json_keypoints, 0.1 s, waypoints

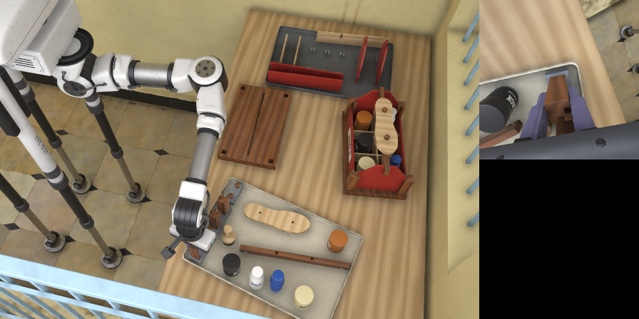R 637 -321 74, 0 0 -100, -97 25 1, 27. Base. Camera 857 -741 1279, -12 51 -85, 98 22 0
{"arm": {"points": [637.6, -320.9, 194.2, 659.6, -326.4, 74.1, 614.5, -314.7, 74.3]}, "base": [0.0, 0.0, 0.000]}

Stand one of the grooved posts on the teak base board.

{"arm": {"points": [637.3, -320.5, 194.5, 647.9, -323.1, 74.5, 626.7, -317.9, 74.5]}, "base": [-0.1, 0.1, 0.000]}
